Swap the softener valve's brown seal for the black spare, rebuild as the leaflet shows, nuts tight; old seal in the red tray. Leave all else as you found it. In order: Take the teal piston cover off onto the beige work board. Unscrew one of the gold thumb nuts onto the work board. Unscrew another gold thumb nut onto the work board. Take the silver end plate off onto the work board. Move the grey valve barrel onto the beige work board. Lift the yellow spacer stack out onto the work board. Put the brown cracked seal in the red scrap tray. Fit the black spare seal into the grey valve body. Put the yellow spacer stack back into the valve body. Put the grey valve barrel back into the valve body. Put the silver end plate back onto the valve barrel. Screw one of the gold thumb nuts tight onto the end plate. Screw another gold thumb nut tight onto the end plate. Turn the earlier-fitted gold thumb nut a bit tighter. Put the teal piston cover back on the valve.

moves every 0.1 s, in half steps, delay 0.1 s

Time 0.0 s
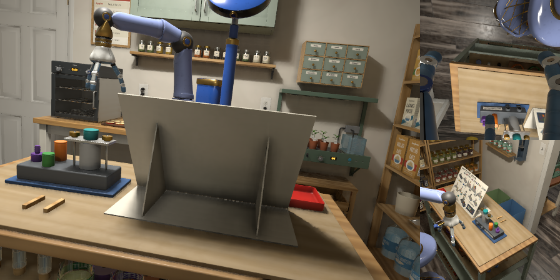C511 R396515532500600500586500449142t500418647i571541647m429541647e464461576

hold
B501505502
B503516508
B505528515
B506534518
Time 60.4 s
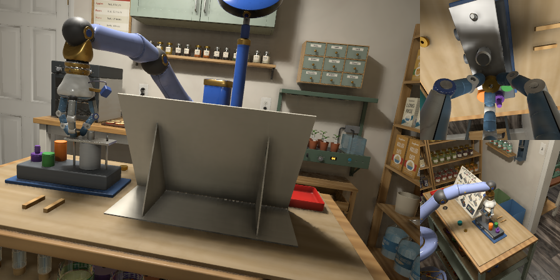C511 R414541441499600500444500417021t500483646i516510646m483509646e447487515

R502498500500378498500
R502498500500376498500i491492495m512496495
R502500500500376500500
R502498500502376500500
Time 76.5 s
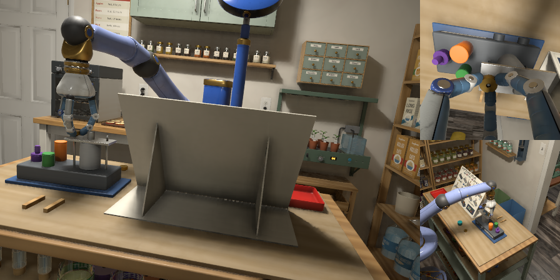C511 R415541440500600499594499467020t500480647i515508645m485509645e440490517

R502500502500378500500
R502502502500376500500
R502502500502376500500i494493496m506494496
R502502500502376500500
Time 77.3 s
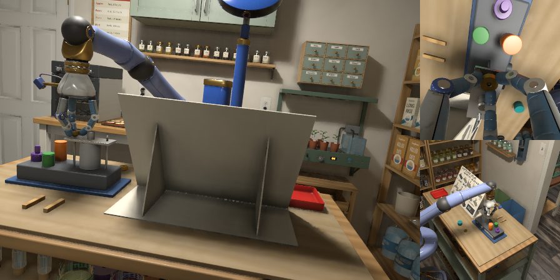C511 R415541441500600500535500594020t500480647i517508646m487509645e436493518

hold
Rt500508497i494494497m503495498
R502500498t500503499i498498499m501498499
R502498498500504500500t500499500i501500500m500501500
R500492498500520500500t500499500i501500500m499501500
R496488499500542500500t500498500i501500500m498500500e499504496
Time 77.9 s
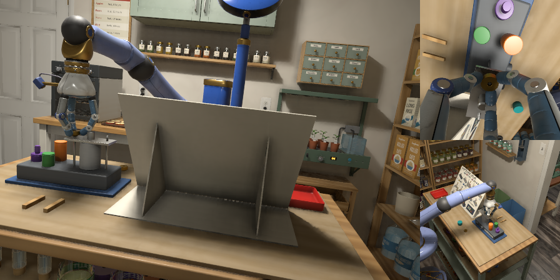C511 R415540440500600500539500592024t500479647i519509646m486510646e436493517

R494490501500572500500m498500500e502500498
R496498500500598500500e508494499
R500498500500608502500
R502500500500610502500
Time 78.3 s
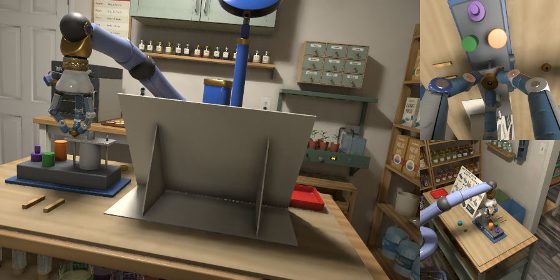C511 R414539440501600500581500559026t500477647i519509646m484511646e437492517

R500500500500608500500
R500500500498610500500
R500500500500610500500
R500498502500610500500i500501500m499500500
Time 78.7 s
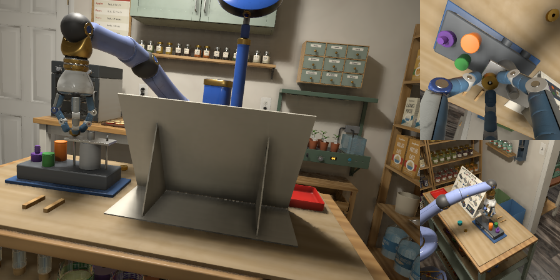C511 R414539440500600500599500483026t500477647i519509646m483511646e439490516

R500498500500610500500
R500500500500610502500m499500500
R500502500500610500500m499500500e508498497
R500504500500604500500i501501500m499500500
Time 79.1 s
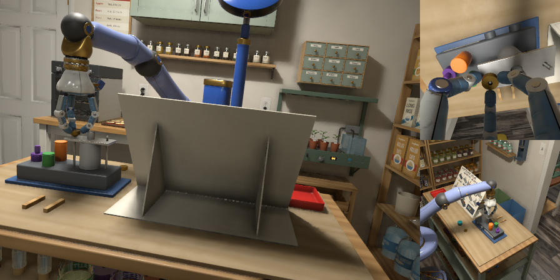C511 R414539440500600500556500417027t500477647i519510646m483511646e442489515

R498508502500584500500m498500500
R502510500500560500500
R500508500500532500500
hold
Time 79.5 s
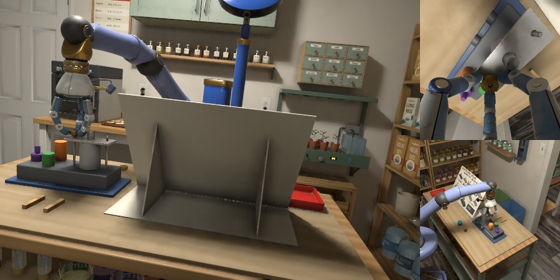C511 R414541440500600500505500400028t500477647i519511646m481511646e444488515

hold
hold
Rt500506499i496498500m503498500
hold
Rt500506500m503498501
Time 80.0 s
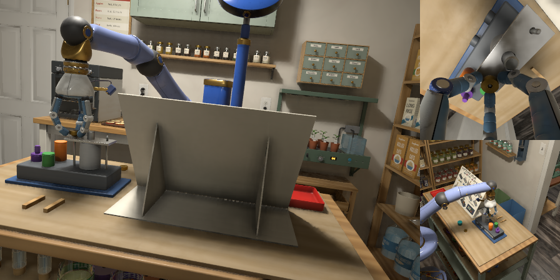C511 R414541440500600500503500400025t500480647i518510646m482510646e444488515

Rt500500499i500501500m504498501
Rt500503498i496498498m503499498
Rt500507497i492495496m507497496
Rt500508497
Rm506497497
R500498500500480500500
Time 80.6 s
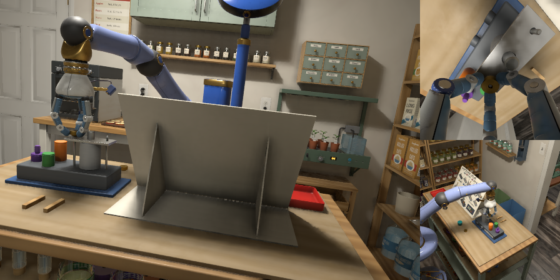C511 R414541440500600500503500400022t500481647i517509646m484509646e444488515

R502498500500446500500
R502500500500416500500
R502500500500398500500
R502502502500390500500t500507497i497489497m509498496
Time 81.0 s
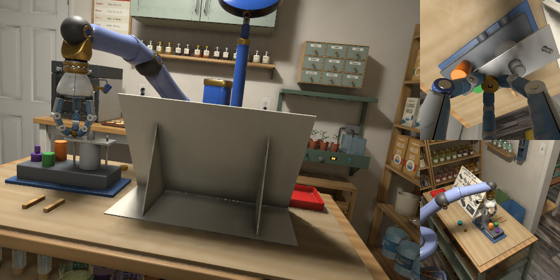C511 R414541440500600500545500411021t500482646i513513646m482507646e443489516

R502502502500388500500t500508496i497487496m511499495
R502500502500388502500i494488495m513499495e483506508
R502500502500388500500m512499495
R502500504500388500500m511498496
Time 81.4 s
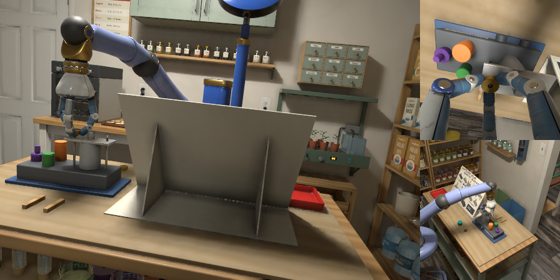C511 R414541440500600500596500471021t500482646i516509646m484508645e440490517

R502500504500388500500m510498496
R502500504502388500500
R501500504502388500500
R501500504500388500500
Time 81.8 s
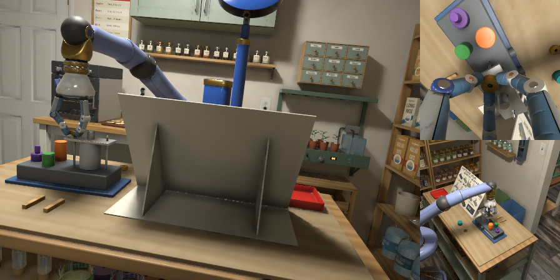C511 R414541440500600500587500550021t500481646i517508646m484508645e437491517

R501500504500388500500
R499500504502414500500
R499500504502456500500m509501497
R498496502
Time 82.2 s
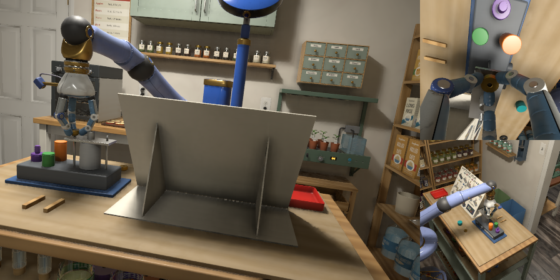C511 R414541440501600500535500594021t500481646i517508646m485508645e435493518

hold
hold
Ri489493495m508498497
hold
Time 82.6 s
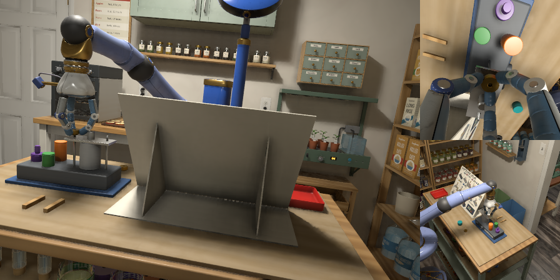C511 R414540440501600500534500594021t500481646i518508646m485508645e435493517

R500496502t500511496i488492494m509497496
R500492502
R500482502
R500474502i488491493
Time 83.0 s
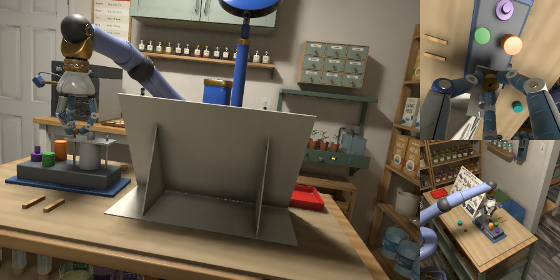C511 R414539440500600500534500594020t500481647i517508647m485508645e436493517

R501472510500504500500
R503478524500512500500t500508496i490492494m507498497
R506490544500526500500t500507497i491493495m505498498
R507508568500540500500e490448584
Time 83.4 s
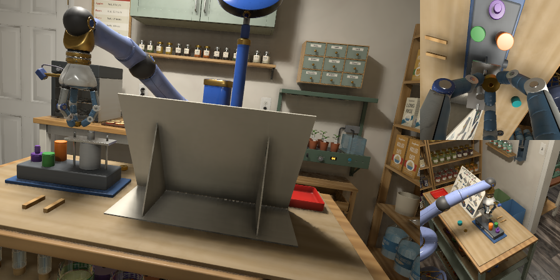C511 R415535445500600500543500590021t500482646i518509647m486509645e436489522

R509526588500556500500i489492494m506497497e499438603
R513540599500570500500t500508496i488491493m507496496e520434606
R515552601500582500500t500510496i486491493m508496496
R512564597500588498500
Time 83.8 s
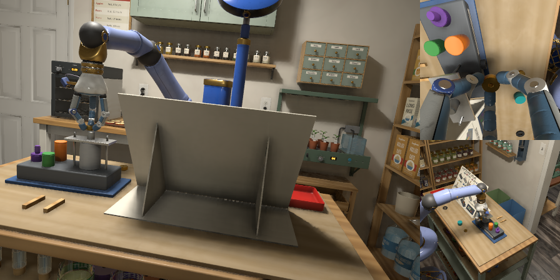C511 R417543465499600500580501560020t500482646i518509646m485508645e440475543

R511576583500588498500i487491493
R508584565500580498500i488491493
R506586546502568500500
R504580528502554500500
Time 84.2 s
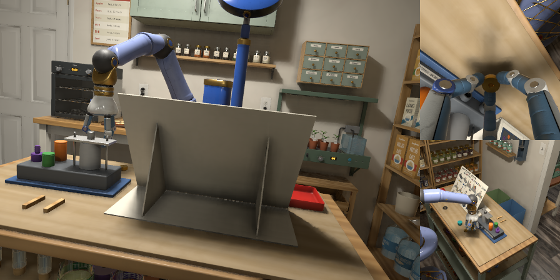C511 R419558478500600499599500511020t500482646i518509646m485508645e447470550

R502568514500540500500
R501552506500528500500
R501536504500516500500
R500526502
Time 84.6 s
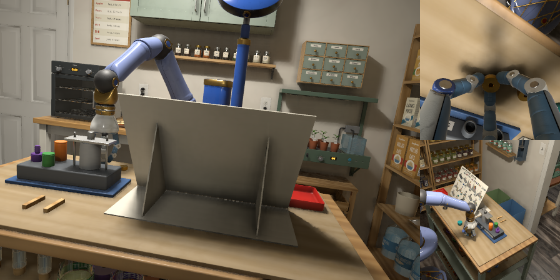C511 R419572481500600500599500484020t500482646i518509646m485508645e445471548

R500516500t501506497i491493495m503499499
Rt501506497
Rt501507497i490493495m505499498
Rt501508497i489492495m507497497
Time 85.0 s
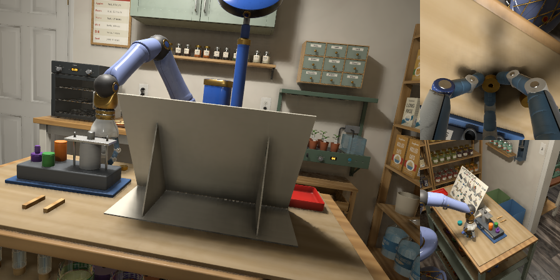C511 R419574481500600500598500482021t500482646i518509646m485509646e444471548

Ri488492494m508497497
R500500500500500500500t501509496i487491493m508496496
Rt501509496
Rt501509496
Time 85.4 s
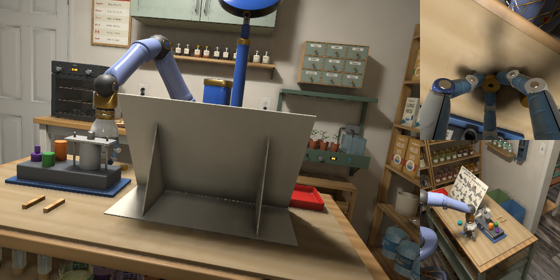C511 R419574481500600500598500482020t500482646i517509646m485509645e444471548

Rt501509496
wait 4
Rt501506498i491494496m505498498
Rt500502499i497498499m502499499
Rt500499500i501500500m499500500
Rt500499500i501500500m499501500
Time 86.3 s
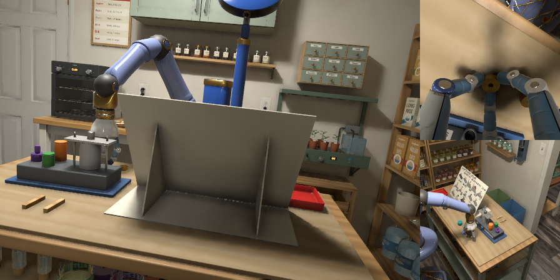C511 R419574481500600500598500482022t500482646i518510646m484509646e444471548

Rt500498500i502501500m499501500
Rt500497500i502501500m498501500
Rt500492500i506503500m495503500
Rt500485500i512507500m489506501
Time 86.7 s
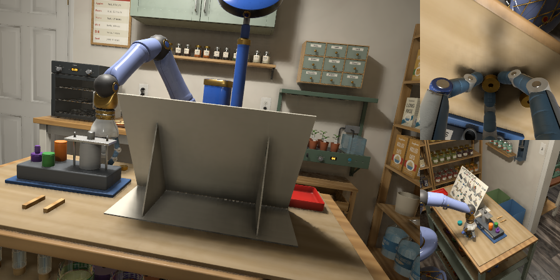C511 R419574481500600500598500482026t500479646i519511646m482510646e444471548

Rt500479500i519511500m485509501
Rt500475499i523514499m483510501
R500500500i524515498m479513500
Rt500493500i512508499m481512499
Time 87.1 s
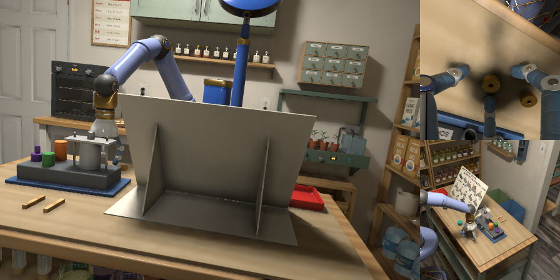C511 R419574481500600500598500482071t500453646i540523646m468518646e444471548

Rt500501501i500500501m484509499
Ri494496501m491505499
Ri494496501m502498500
Rm507496501
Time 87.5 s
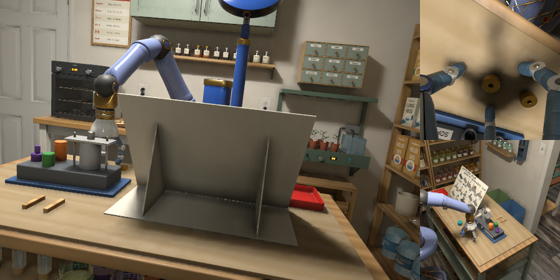C511 R419574481500600500598500482089t500451647i545526646m450529646e444471548

hold
hold
R500498500m503498500
R500488500m503498500
R500472498500502500500m502499500
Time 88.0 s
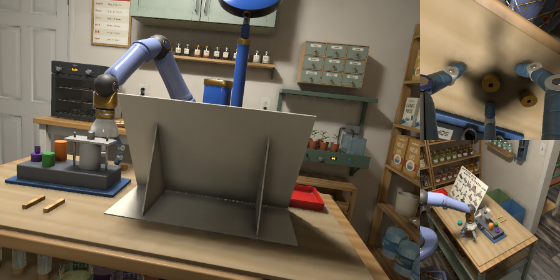C511 R419574481500600500598500482082t500452647i542524646m457525646e444471548

R502444498500516500500
R501420494500534500500m500501500
R502398486500554500500
R505388473500566500500m499500500
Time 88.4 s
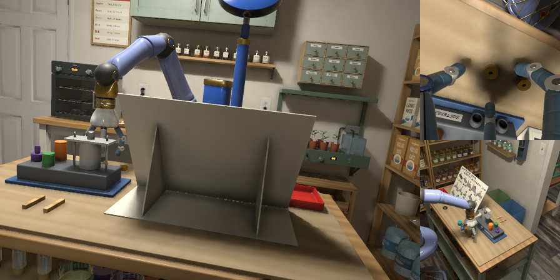C511 R419561480500600500594500466081t500452647i542524646m459524646e452468550

R509390457500576500500
R511404440500578500500
R514426420500580498500
R518450403500580498500
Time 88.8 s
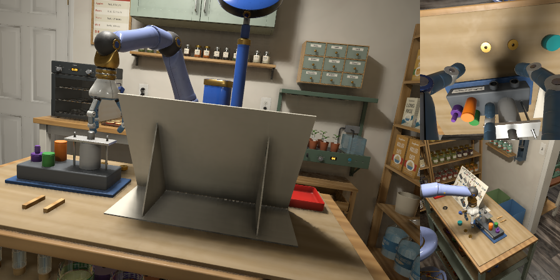C511 R421541472499600499569500427081t500452647i542524646m458524646e454467546

R519472393500578500500
R520490389500572500500
R519504399500560500500
R515512415500548502500
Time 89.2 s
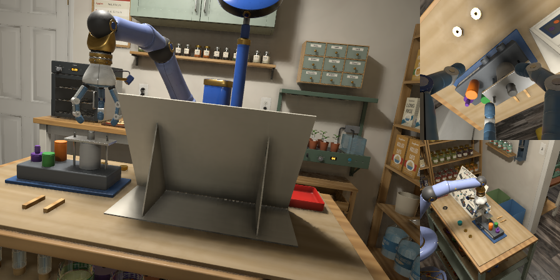C511 R425533451500600500520500402081t500452647i542524646m458524646e449476528

R510522438498536502500
R507530459498524502500
R504528481
R501520494
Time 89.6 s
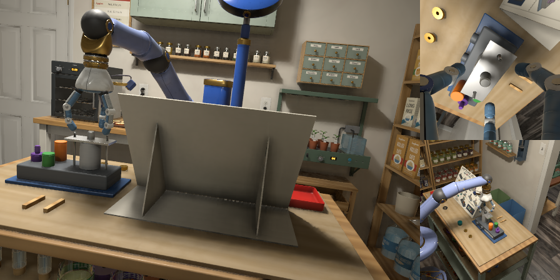C511 R427537437500600501493501400081t500452647i542524646m458524646e449485515

R500510500498500500500
hold
hold
R500502500
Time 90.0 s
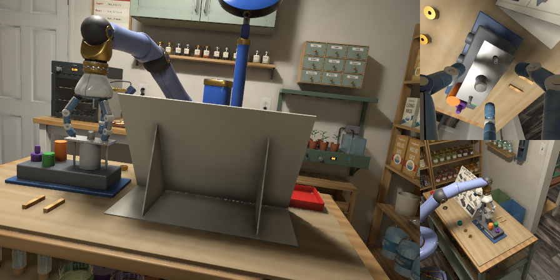C511 R428540437499600500491500400081t500452647i542524646m458524646e449485515

R500512500
R500524500
R500524500
R500520502
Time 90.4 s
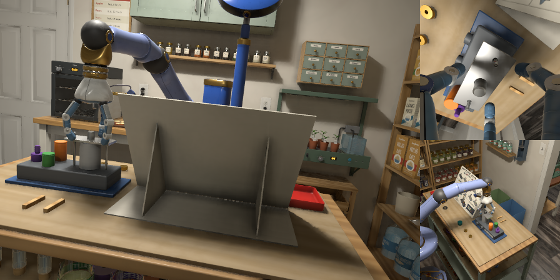C511 R428543436499600500491500400081t500452647i542524646m458524646e449485515

R500510502
hold
R500500500
hold
Rt500503500i497499500m503499500
Rt500505500i496498500m505498500
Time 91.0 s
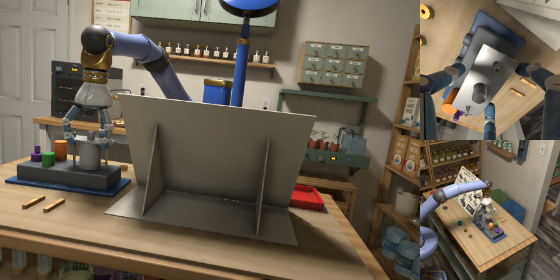C511 R428545437499600500491500400081t500452647i542524646m458524646e449485516

Rt500505500i496497500
Rt500505500i496497500m504497500
Rt500505500i496497500m504497500
Rt500500499i501500500m504497500
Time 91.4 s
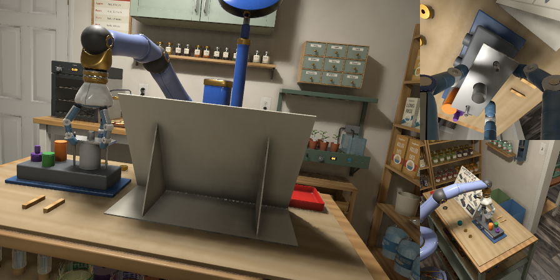C511 R428545437499600500491500400071t500457647i538522647m463522647e449485516

Ri501500500m504497500
Rm504497500
Rm504497500
Rt500500501m504496500
Rm504496500
Rm504496499
Rm505496499
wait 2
Rm504495500
hold
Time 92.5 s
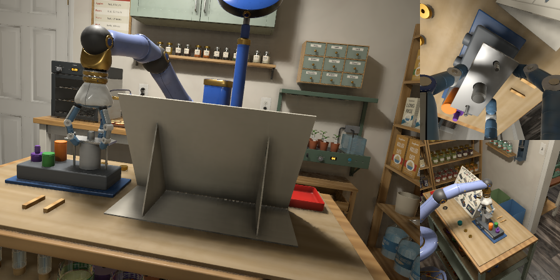C511 R428545437499600500491500400069t500455647i539522647m468521647e449485515

hold
Rm505495499
hold
Rm505494499
hold
Rm505494499
hold
hold
Rm505494499
hold
hold
Rm505494499
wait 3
Rm505493499
Rm502495499
Rt500505499i494497499m506493497
Rt500510498i489494498m512490495
R502498502t500513497i485491496m516487493
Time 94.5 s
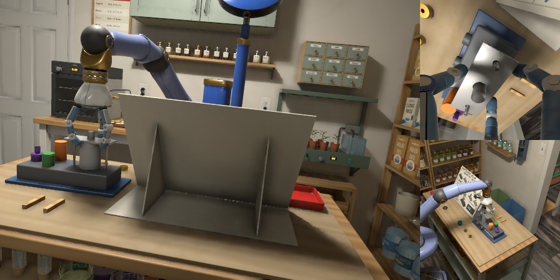C511 R428545436499600500492500400066t500456647i538522646m471520647e449485515

R502490502i490492497m514487494
R502482502t500514497i493492498m511486495
R500478502i496492499m508486496
R500476502m508485496
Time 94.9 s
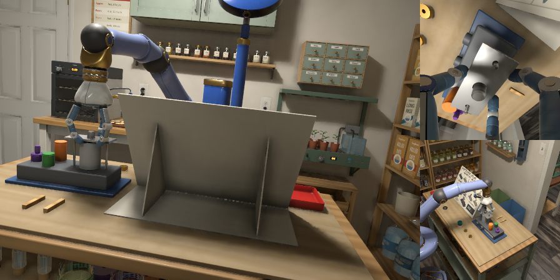C511 R428544436499600500491500400056t500457646i529520645m477520645e449485515

R502464502
R502452504i496491498m507485496
R502452514
R503462524t500514497i497491498m506485496
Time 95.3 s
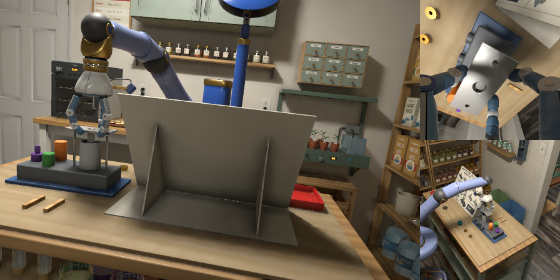C511 R428536437500600500491500400056t500456646i530519645m478519646e450485515

R504482546
R505502570i497492499m505485497e503448574
R506526592
R507544604
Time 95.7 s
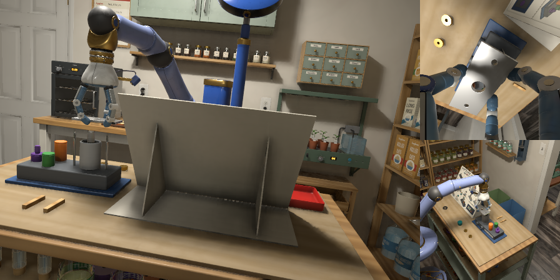C511 R429533446499600499491499400056t500455646i530518645m477517646e451478524

R509560604i498492499m505485496
R508570598502500498500
R506584582
R504592564i499492499m504486496
